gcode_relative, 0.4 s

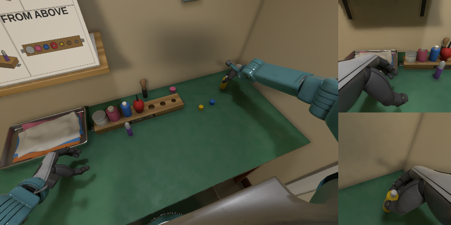R 624 -515 823, 38 27 -88, 57 -82 0, 22, tips 16 27 124, 21 64 125, 4 64 125. L 408 179 862, 23 -57 -79, -93 -38 0, 52, tips 15 -14 124, 21 -81 126, 4 -80 125. Base. Head -20 53. Camera 135 -26 1365, 57 -21 -80, -34 -94 0

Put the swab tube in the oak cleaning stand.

T1 G91 G1 X-0.4 Y2.9 Z17.4 A-0.6 B1.2 C0.0 S6.7
